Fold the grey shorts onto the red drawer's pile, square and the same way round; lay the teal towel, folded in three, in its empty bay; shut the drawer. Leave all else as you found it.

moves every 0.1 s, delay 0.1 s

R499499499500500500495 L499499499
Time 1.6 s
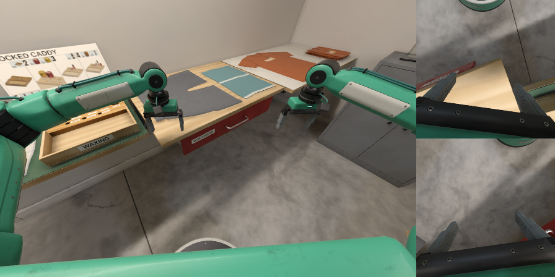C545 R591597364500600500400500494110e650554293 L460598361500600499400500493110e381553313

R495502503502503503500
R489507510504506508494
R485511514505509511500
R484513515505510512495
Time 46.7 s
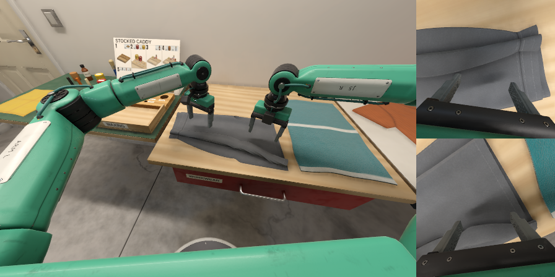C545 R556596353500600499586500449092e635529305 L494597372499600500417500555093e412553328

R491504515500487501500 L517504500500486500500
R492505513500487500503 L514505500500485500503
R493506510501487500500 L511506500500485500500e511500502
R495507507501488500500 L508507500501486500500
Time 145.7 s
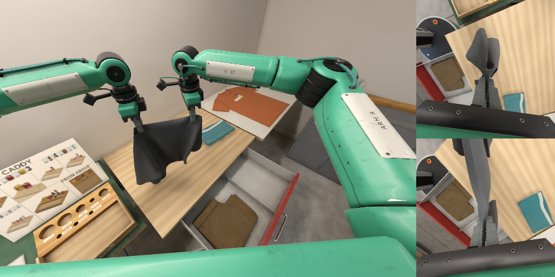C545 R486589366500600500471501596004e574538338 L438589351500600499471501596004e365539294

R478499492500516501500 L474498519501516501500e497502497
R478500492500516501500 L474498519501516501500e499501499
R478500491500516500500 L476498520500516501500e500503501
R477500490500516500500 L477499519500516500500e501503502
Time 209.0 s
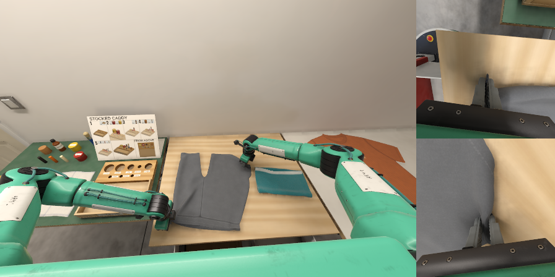C545 R562696384500600500557500582014e613597319 L455694299500600500503500600004e373596296

R498500496
R499500496500500500497
hold
R500500498500500500497
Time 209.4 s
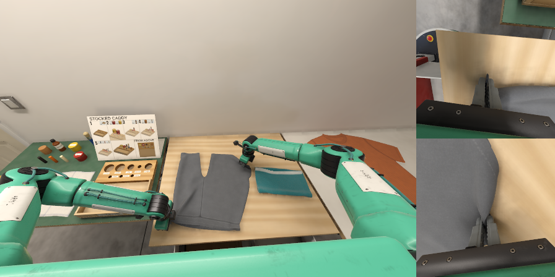C545 R561696382500600500557500582007e613597319 L455694299500600500503500600004e373596296

hold
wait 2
R500494498
R500488497
R499482498
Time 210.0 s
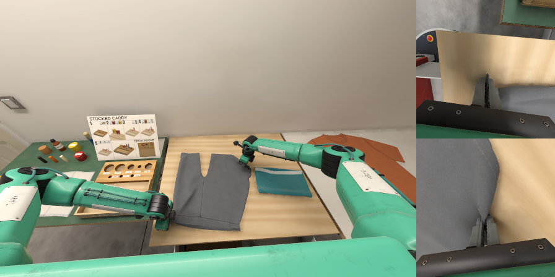C545 R561696382500600500557500582007e614596319 L455694299500600500503500600004e373596296

R498479498
R498477498
R499478497
R499481497
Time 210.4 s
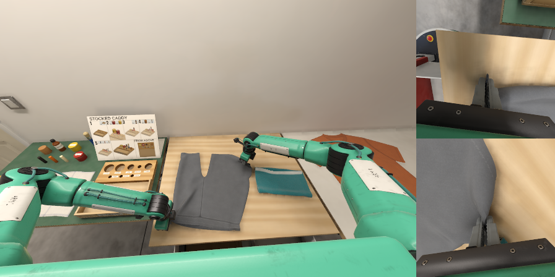C545 R561688381500600500557500582007e617592319 L455694299500600500503500600004e373596296

R499484498
R500491498
R500496499
hold
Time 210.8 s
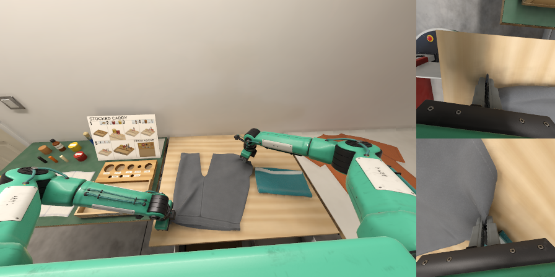C545 R560682381500600500557500582007e619589318 L455694299500600500503500600004e373596296

hold
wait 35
R500496499504500497500
R500494499507500495500
R499492498510501493500
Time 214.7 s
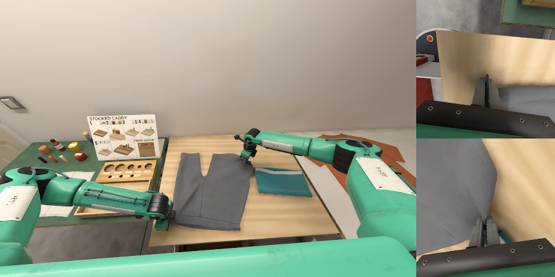C545 R560681381501600502557498582007e619589318 L455694299500600500503500600004e373596296

R499491498512501492500
R500490498513500491500
R500489498513500490500
R500489498514500490500
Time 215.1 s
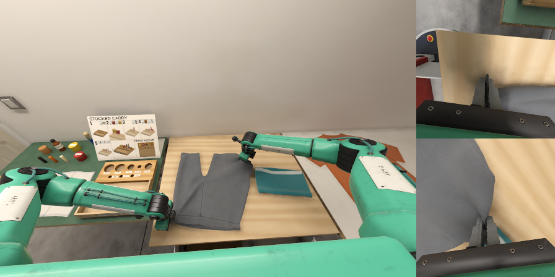C545 R560678380512598518556478580006e621587318 L455694299500600500503500600004e373596296

R499488498514500490504
R499488498514500490500
R499489498513500491500
R499491498511500492500
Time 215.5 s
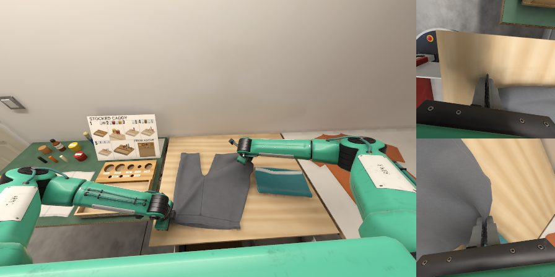C545 R560674380526590536552455573006e620586319 L455694299500600500503500600004e373596296

R500492498508500494500
R500495499505500496500
hold
hold
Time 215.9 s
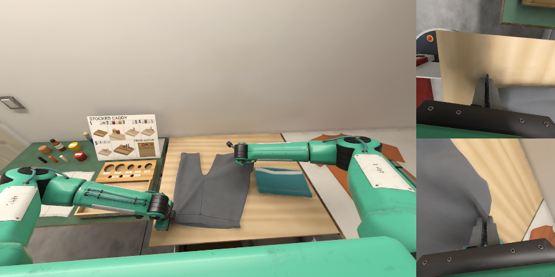C545 R560671380533582547547443567006e619586320 L455694299500600500503500600004e373596296

hold
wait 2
R501499498
hold
hold
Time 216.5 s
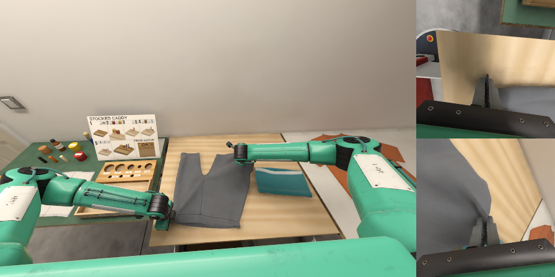C545 R560671379533582547547442567006e618587320 L455694299500600500503500600004e373596296

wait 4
R500509499
R499520498
R498523496499500501500
R495519494497500503500
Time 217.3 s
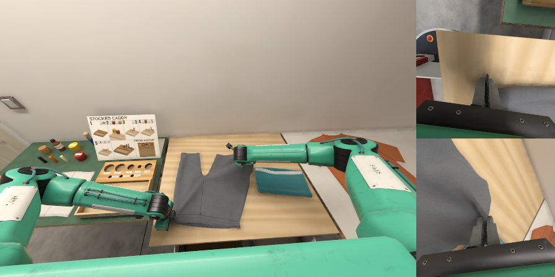C545 R560675379534582547547442567006e617589320 L455694299500600500503500600004e373596296

R489517489494500505500e494505502
R484515484491499507500
R483512484490500508500
R485510485489500508500
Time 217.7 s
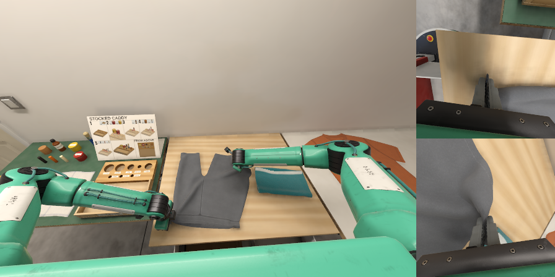C545 R556683375528587540550451571006e615592320 L455694299500600500503500600004e373596296

R487508487489500508500
R489507488489500508500
R490506489489500508500
R491505490489500508500
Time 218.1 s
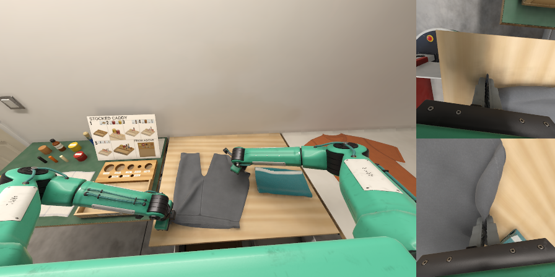C545 R550687370518595526555469578006e615593319 L455694299500600500503500600004e373596296

R491505491489500508500
R492504492489500508500
R493504492489499508500
R494504493490500507500
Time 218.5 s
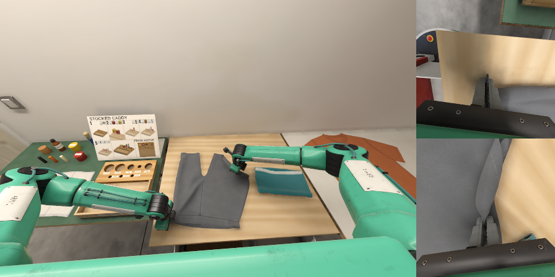C545 R546690367507599510557488581006e615595319 L455694299500600500503500600004e373596296

R496502495494500505500
hold
hold
hold
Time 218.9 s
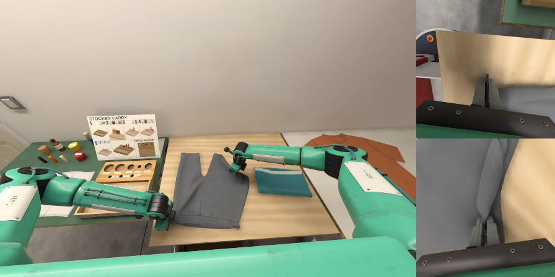C545 R545691365500600500558500582006e615596318 L455694299500600500503500600004e373596296

hold
R505489497501500498500
R511478496503500497500
R511473495504500497500
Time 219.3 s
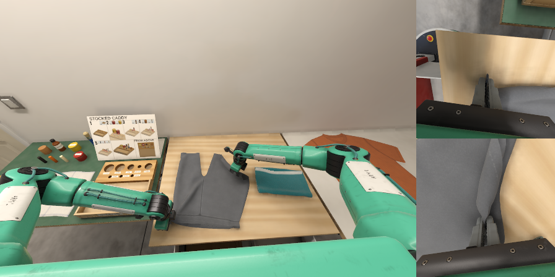C545 R546688364501600502557498582006e616595318 L455694299500600500503500600004e373596296

R507473494505500496500
R502472494508500494500
R497472494510500493500
R494482491510500493500
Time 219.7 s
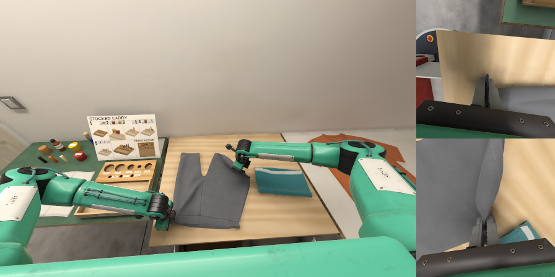C545 R548677362508599512557486581006e621589317 L455694299500600500503500600004e373596296

R491494487510500493500
R488505483509500493500
R487511480509500493500e482510508
R486513480509500494500
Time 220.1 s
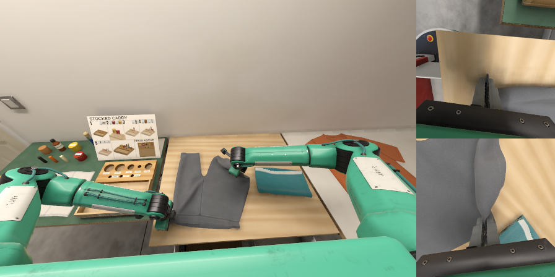C545 R544676357517595525555470578006e618589319 L455694299500600500503500600004e373596296

R487513481509500494500
R488515482508500494500
R489516483507500495500
R490517484506500496500
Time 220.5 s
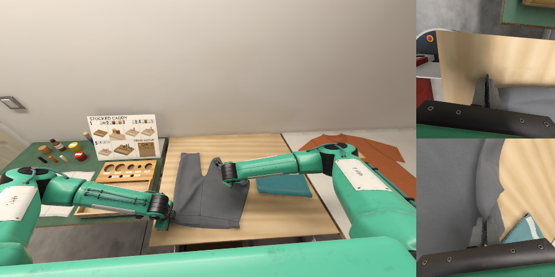C545 R539682350525590536551456573006e611595321 L455694299500600500503500600004e373596296

R490518484506500496500
R490518483505500496500
R490516484
R494510490501500499500
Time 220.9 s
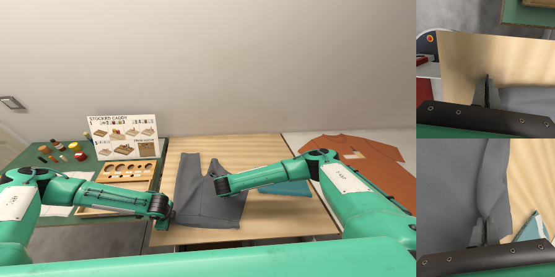C545 R534690343530585543549448570006e603603321 L455694299500600500503500600004e373596296

R498503496501500500500
R500500499
hold
hold
